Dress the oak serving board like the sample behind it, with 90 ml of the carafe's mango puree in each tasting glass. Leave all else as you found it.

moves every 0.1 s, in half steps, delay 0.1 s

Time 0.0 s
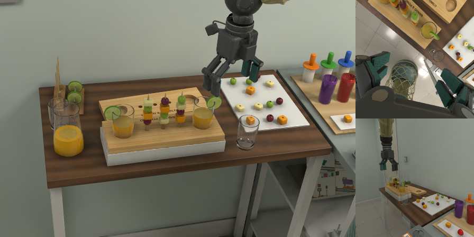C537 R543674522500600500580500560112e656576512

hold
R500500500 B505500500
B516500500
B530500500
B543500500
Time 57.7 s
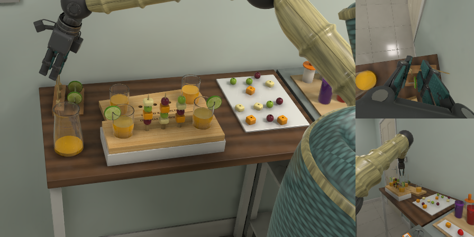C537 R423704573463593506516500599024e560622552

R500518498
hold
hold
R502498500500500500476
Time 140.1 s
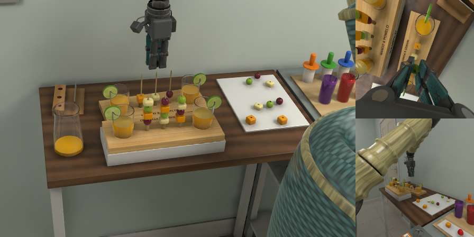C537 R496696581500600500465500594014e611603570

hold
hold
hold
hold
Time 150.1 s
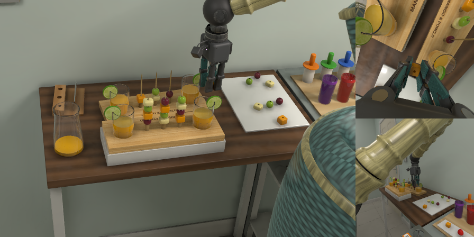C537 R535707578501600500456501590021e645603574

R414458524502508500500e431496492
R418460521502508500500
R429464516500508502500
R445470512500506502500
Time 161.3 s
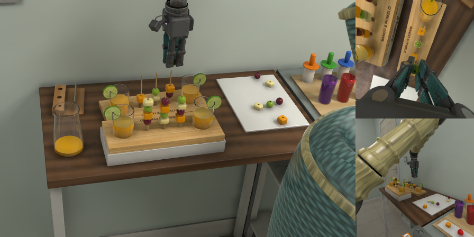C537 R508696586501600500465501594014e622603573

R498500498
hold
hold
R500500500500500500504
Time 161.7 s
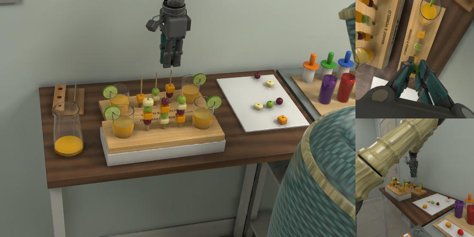C537 R507696585500600499465501594014e621603572

hold
hold
hold
hold
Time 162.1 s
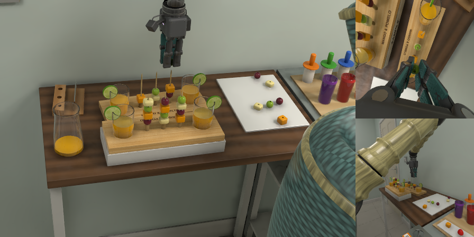C537 R507696585500600499465501594014e621603572

hold
hold
R502500500
hold
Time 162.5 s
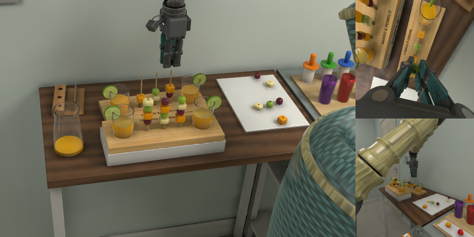C537 R507696585500600499465501594014e621603572

R500500500
hold
hold
R504504500
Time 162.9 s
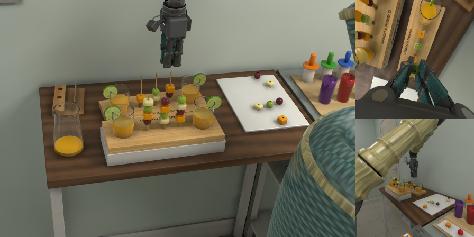C537 R507696585500600499465501594014e621603572

R510508501
R508512501
R502514500
R498516498
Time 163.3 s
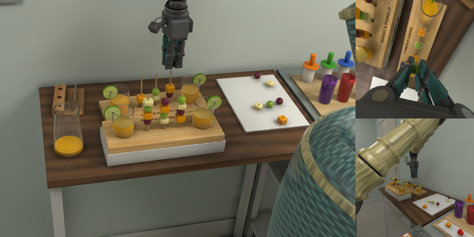C537 R508698586500600499465500594014e622603573

R498518498
R500524498
R502534498
R500546500e493518511
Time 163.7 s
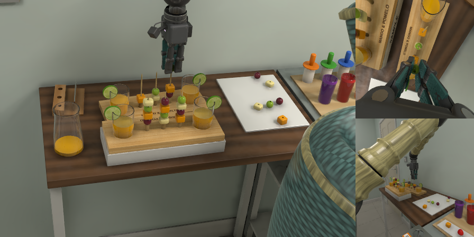C537 R508701585500600500465500594014e621604574

R500554502e489522513
R500554502e489520511
R502548500e489516509
R502538498e493512507
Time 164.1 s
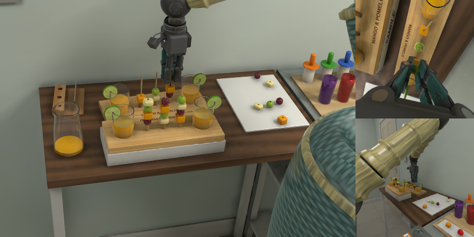C537 R508710585500600499465500594014e619607575

R500528500e495510507
R500518500e496508504
Re496506502
hold
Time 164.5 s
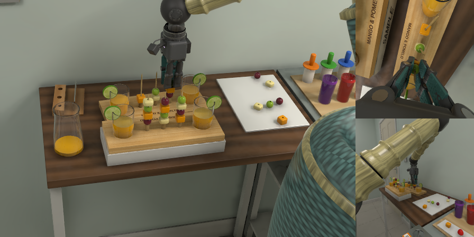C537 R508714585500600500465500594014e619609576

hold
R500508502
R500500502500500500517
hold
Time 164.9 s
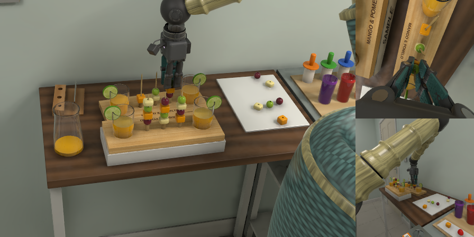C537 R508714585500600500465500594014e619609576

hold
R500498498
hold
hold
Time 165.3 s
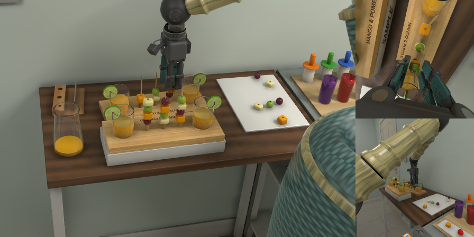C537 R508714585500600500465500594031e619609576

R500498500
hold
hold
R500492500
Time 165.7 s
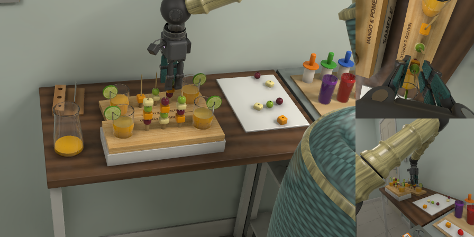C537 R508714585500600500465500594031e619608576

R502482500
R508468501
R517458504e526488497
R536460512e544490501
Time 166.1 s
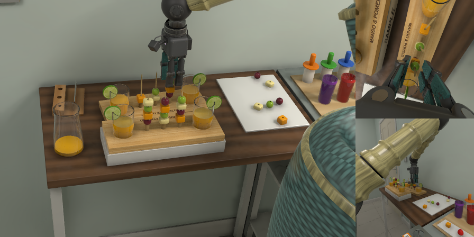C537 R509710586500600500465500594031e620607575

R559470519e561490501
R579484525e577494505
R592496528e587502508
R598504531e593506505
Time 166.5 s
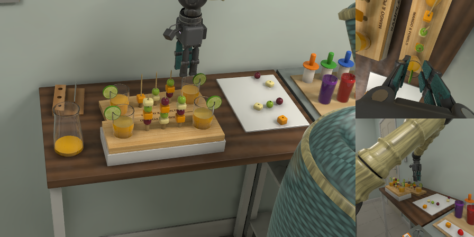C537 R521703590499600500465500594031e634605576

R600508529e593510503
R599508525e595512501
R601512521e595516499
R603518516e594520497
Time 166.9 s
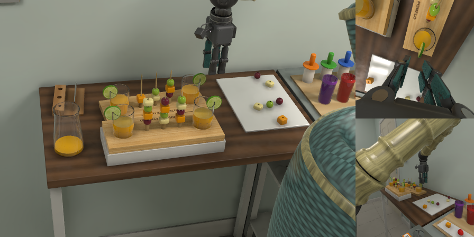C537 R543705596499600500465500594031e656607576

R602522512e594524495
R599524507e594528491
R599528503e593532487
R598532497e593536485
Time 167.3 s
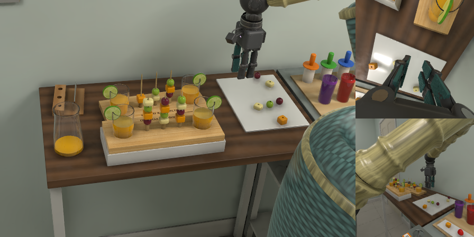C537 R566709599499600500465500594031e678612575

R596534493e591542486
R586536492
R573534490500500498500
R553528490
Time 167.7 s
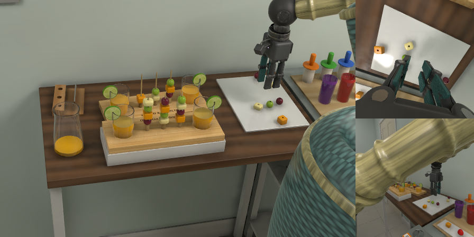C537 R587717599499600500465500594031e698621572

R533522492500500498495
R516516496
R506510497
hold
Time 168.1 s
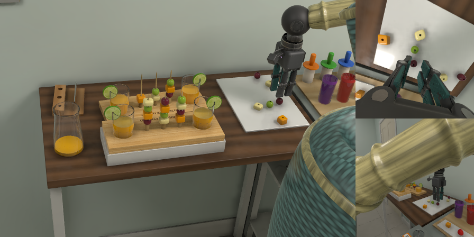C537 R595722597499600500465500594026e707627570

R500500500
R498500500
hold
hold
